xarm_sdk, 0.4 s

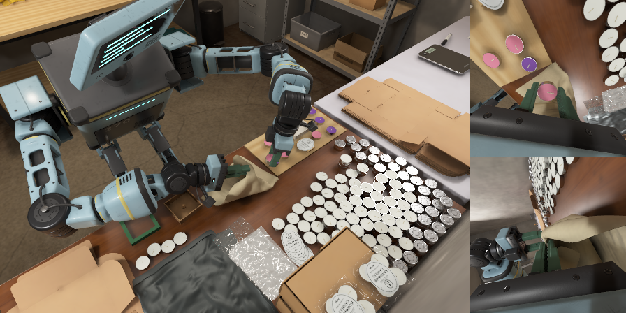R 569 176 106, 29 92 -25, -8 -24 -97, 3. L 576 281 94, -9 -17 -98, 79 -62 4, 36. Base. Camera 988 -159 789, -53 38 -76, 60 80 -2
right.set_servo_cartesian([568.8, 175.5, 106.5, -104.5, 0.1, -17.7])
right.set_gripper_position(25)
left.set_servo_cartesian([576.3, 281.3, 94.4, 177.7, 10.9, 51.4])
left.set_gripper_position(280)
base.move(0.0, 0.0, 0.0)

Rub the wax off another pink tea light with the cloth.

right.set_servo_cartesian([568.7, 175.8, 106.6, -104.6, 0.0, -17.7])
right.set_gripper_position(31)
left.set_servo_cartesian([524.7, 343.5, 81.7, 176.5, 5.8, 9.5])
left.set_gripper_position(243)
